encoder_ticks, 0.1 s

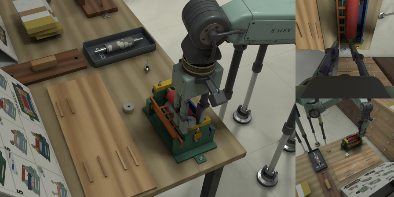R joints -55 114 84 90 66 96 -104, 746 57 901, 0 0 -100, -92 40 0, 35. Torso joints 529. Camera 1224 328 1514, -54 -44 -72, -65 76 2
1423,3342,3000,3071,2801,3139,863,35,529

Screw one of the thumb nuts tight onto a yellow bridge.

1424,3331,2990,3071,2811,3148,638,12,530
